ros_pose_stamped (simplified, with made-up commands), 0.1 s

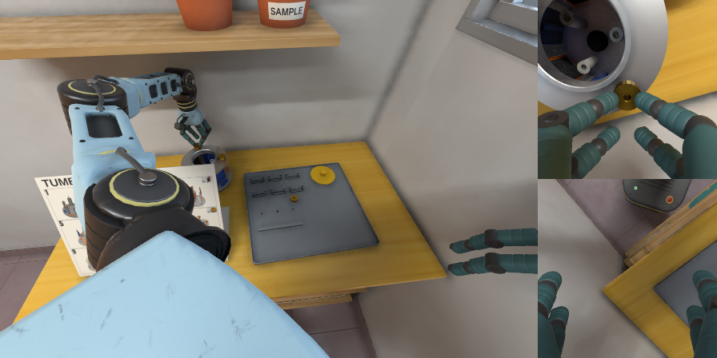R 402 -99 1161, 0 0 -100, -29 96 0, 112, tips 19 -66 131, 19 66 131, -19 66 131, -19 -66 131. L 307 705 955, -1 0 -100, -61 79 0, 13, tips 19 14 130, 19 -15 131, -19 -14 131, -19 15 131. Base. Head 49 50. Camera 102 58 1467, 42 49 -77, 76 -65 0
right_pose: {position: {x: 0.4016, y: -0.0994, z: 1.1608}, orientation: {x: 0.149, y: -0.989, z: 0.000, w: 0.001}}
right_gripper: {position: 0.1117}
right_thumb: {thumb_x: 0.0186, thumb_y: -0.0659, thumb_z: 0.1312}
right_index: {index_x: 0.0186, index_y: 0.0657, index_z: 0.1312}
right_middle: {middle_x: -0.0186, middle_y: 0.0657, middle_z: 0.1312}
right_ring: {ring_x: -0.0186, ring_y: -0.0657, ring_z: 0.1312}
left_pose: {position: {x: 0.3071, y: 0.7052, z: 0.9550}, orientation: {x: 0.321, y: -0.947, z: 0.000, w: 0.004}}
left_gripper: {position: 0.0131}
left_thumb: {thumb_x: 0.0188, thumb_y: 0.0138, thumb_z: 0.1303}
left_index: {index_x: 0.0186, index_y: -0.0154, index_z: 0.1308}
left_middle: {middle_x: -0.0186, middle_y: -0.0145, middle_z: 0.1310}
left_ring: {ring_x: -0.0186, ring_y: 0.0145, ring_z: 0.1309}
base: {forward: 0.0000, left: 0.0000, turn_left: 0.000}
head: {pan: 0.863, tilt: 0.871}

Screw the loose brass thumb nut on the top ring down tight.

right_pose: {position: {x: 0.4018, y: -0.0985, z: 1.1609}, orientation: {x: 0.149, y: -0.989, z: 0.001, w: 0.001}}
left_pose: {position: {x: 0.3121, y: 0.6921, z: 0.9492}, orientation: {x: -0.044, y: -0.999, z: -0.003, w: 0.001}}
left_gripper: {position: 0.0072}
left_thumb: {thumb_x: 0.0188, thumb_y: 0.0118, thumb_z: 0.1293}
left_index: {index_x: 0.0186, index_y: -0.0084, index_z: 0.1287}
left_middle: {middle_x: -0.0186, middle_y: -0.0075, middle_z: 0.1290}
left_ring: {ring_x: -0.0186, ring_y: 0.0075, ring_z: 0.1289}
head: {pan: 0.860, tilt: 0.870}
